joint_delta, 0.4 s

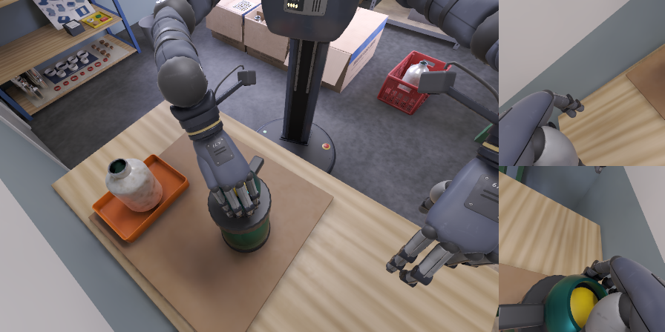R joints 87 8 -73 48 85 -65 -14, 701 14 264, -2 0 -100, 62 78 -2, 89, tips 15 -7 124, 22 96 125, 4 98 125, -13 93 122, -28 90 109. L joints 90 35 -64 54 74 -74 -1, 732 300 343, 0 0 -100, -96 28 0, 94, tips 15 8 124, 24 -101 125, 6 -101 125, -10 -40 66, -21 -39 60. Torso joints 700. Base. Camera 901 138 701, -49 -23 -84, -35 94 -6

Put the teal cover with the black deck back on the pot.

R483501497505489514505485t501554498i499469499m501480499r501493500l500500500 L500499500497500501498501t500500500i500500500m500500500r500500500l500500500 B500500500
